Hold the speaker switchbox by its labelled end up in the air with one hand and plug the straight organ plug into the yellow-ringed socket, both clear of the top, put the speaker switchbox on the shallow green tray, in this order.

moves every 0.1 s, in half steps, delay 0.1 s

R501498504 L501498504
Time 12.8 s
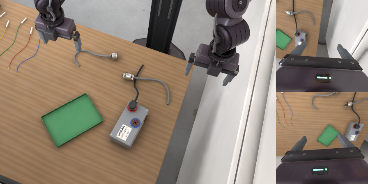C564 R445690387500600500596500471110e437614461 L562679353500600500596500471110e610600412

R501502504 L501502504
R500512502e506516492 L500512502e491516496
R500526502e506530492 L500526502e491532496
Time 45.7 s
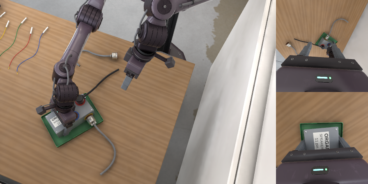C564 R434759340472594479440500580090e462712440 L502699360471594484461473412070e587635414

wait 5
R503498505500500500520
hold
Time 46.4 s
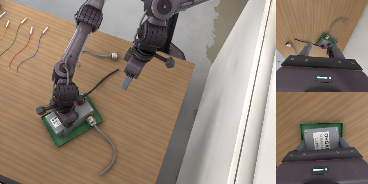C564 R434759340472594479440500580090e462712440 L502699360471594484461473412070e587635414

hold
hold
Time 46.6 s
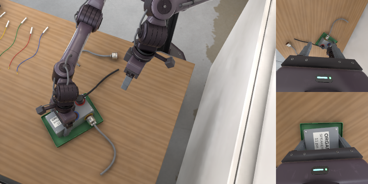C564 R434759340472594479440500580108e462712440 L502699360471594483461473412070e587635414

R501498504
hold
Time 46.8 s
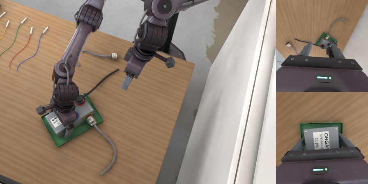C564 R434759340472594479440500580110e462712440 L502699360471594483461473412070e587635414

R503498503
R503500505
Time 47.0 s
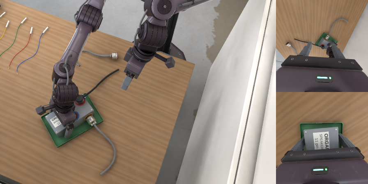C564 R434759340472594479440500580110e462712440 L502699360471594483461473412070e587635414

R503498505
R503482505
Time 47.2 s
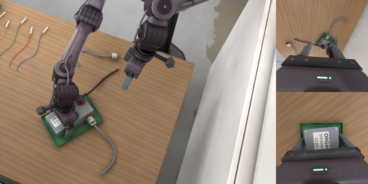C564 R434759340472594479440500580110e462712440 L502699360471594484461473412070e587635414

R503458503
R503428503
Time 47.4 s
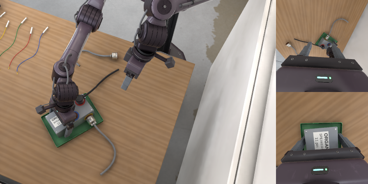C564 R434755340472594479440500580110e462711440 L502699360471594484461473412070e587635414

R503406503
R503400503
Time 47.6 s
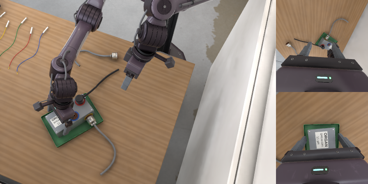C564 R434745340472594479440500580110e462708439 L502699360471594484461473412070e587635414

R503410503
R503432503
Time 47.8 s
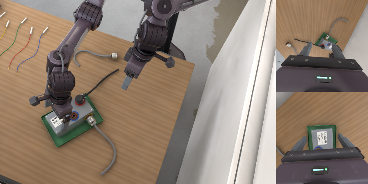C564 R434735340472594479440500580110e463704437 L502699360471594483461473412070e587635414

R503458505
R503480503
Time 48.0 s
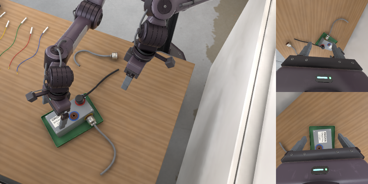C564 R434730341472594479440500580110e463702436 L502699360471594483461473412070e587635414

R503492503
hold
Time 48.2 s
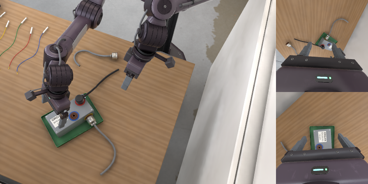C564 R434729340472594479440500580110e463702436 L502699360471594484461473412070e587635414

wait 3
R501498504
hold
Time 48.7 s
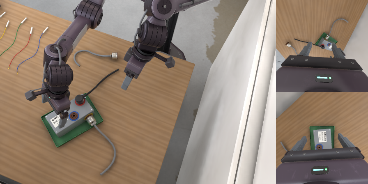C564 R434730341472594479440500580110e463702436 L502699360471594483461473412070e587635414

hold
hold
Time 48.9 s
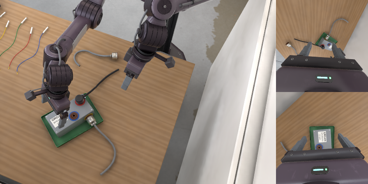C564 R434730340472594479440500580110e463702436 L502699360471594483461473412070e587635414

hold
hold
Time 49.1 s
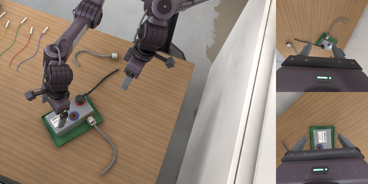C564 R434730341472594479440500580110e463702436 L502699360471594483461473412070e587635414

R503498503
hold
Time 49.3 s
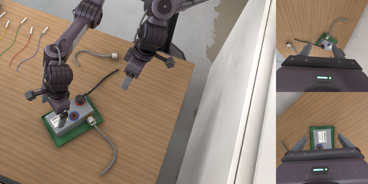C564 R434730340472594479440500580110e463702436 L502699360471594483461473412070e587635414

hold
hold
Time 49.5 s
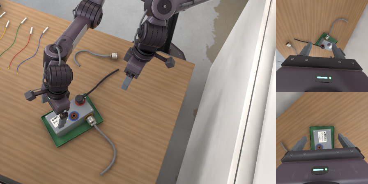C564 R434730340472594479440500580110e463702436 L502699360471594483461473412070e587635414

done
